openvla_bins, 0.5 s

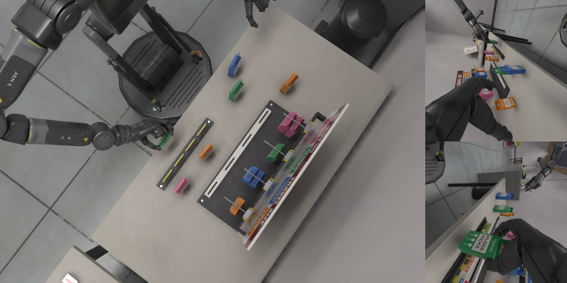R -170 -7 1194, 61 51 61, 57 -82 11, 50, tips 15 13 124, 24 79 125, 6 79 125, -10 43 56, -22 42 51. L 174 -444 1169, 53 49 69, 60 -79 11, 96, tips 15 12 123, 24 -106 124, 7 -107 125, -10 -40 65, -21 -39 59. Base. Camera 1302, 0 -13 -99

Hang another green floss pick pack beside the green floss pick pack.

182 70 110 128 130 132 94 128 128 128 128 128 128 128 128 128 128 128 128 128 128 128 128 127 128 128 128 128 255 128 128 128 128 128 128 128 128 128 128 128 128 128 128 128 128 128 128
